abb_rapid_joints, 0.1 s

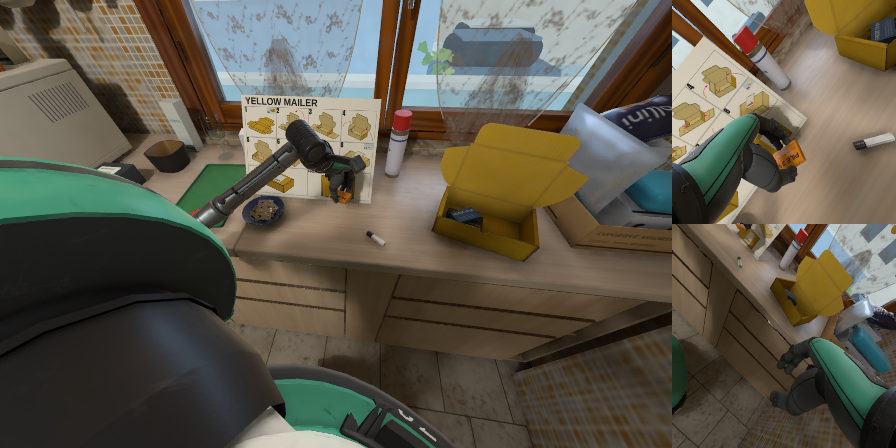R joints 44 116 -56 133 116 -35 -30, 332 -332 150, 0 -1 -100, 77 64 0, 34, tips 15 22 125, 24 71 126, 6 71 126, -10 40 67, -22 39 60. L joints 14 48 -7 119 36 -82 28, 476 305 101, 0 1 -100, -100 -5 0, 31, tips 15 -24 124, 23 -70 125, 6 -70 125, -10 -42 56, -22 -42 51. Torso joints 344. Base. Head 34 46. Camera 83 45 500, 55 39 -74, 56 -83 -2
T_ROB_R: MoveAbsJ [44.0,116.0,-55.8,132.6,115.8,-35.2,-30.2], vmax, fine, tool0;
T_ROB_R: g_MoveTo 34.0;
T_ROB_R: Set_thumb [14.7,22.2,124.6];
T_ROB_R: Set_index [24.0,71.2,125.7];
T_ROB_R: Set_middle [6.2,71.3,125.6];
T_ROB_R: Set_ring [-10.0,39.7,66.5];
T_ROB_R: Set_little [-21.5,38.9,59.5];
T_ROB_L: MoveAbsJ [13.6,47.8,-7.0,118.6,36.4,-82.0,27.7], vmax, fine, tool0;
T_ROB_L: g_MoveTo 31.1;
T_ROB_L: Set_thumb [14.8,-23.9,124.0];
T_ROB_L: Set_index [23.5,-70.0,125.1];
T_ROB_L: Set_middle [5.8,-70.0,124.8];
T_ROB_L: Set_ring [-9.9,-42.0,56.1];
T_ROB_L: Set_little [-21.7,-41.7,50.8];
Set_torso [343.8];
Set_base [0.0,0.0,0.0];
Set_head [34.1,46.1];

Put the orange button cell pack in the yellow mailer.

T_ROB_R: MoveAbsJ [44.1,116.0,-55.9,132.6,116.0,-35.2,-30.3], vmax, fine, tool0;
T_ROB_R: g_MoveTo 33.8;
T_ROB_R: Set_thumb [14.8,22.1,124.7];
T_ROB_R: Set_ring [-10.0,39.0,67.0];
T_ROB_R: Set_little [-21.4,39.4,59.8];
T_ROB_L: MoveAbsJ [23.0,42.2,-16.4,114.7,34.6,-82.7,25.4], vmax, fine, tool0;
T_ROB_L: g_MoveTo 16.4;
T_ROB_L: Set_thumb [16.0,-39.2,120.1];
T_ROB_L: Set_index [22.6,-61.4,123.0];
T_ROB_L: Set_middle [5.5,-62.4,122.6];
T_ROB_L: Set_ring [-10.0,-42.3,56.0];
T_ROB_L: Set_little [-21.1,-41.3,51.0];
Set_base [0.0,0.1,0.0];
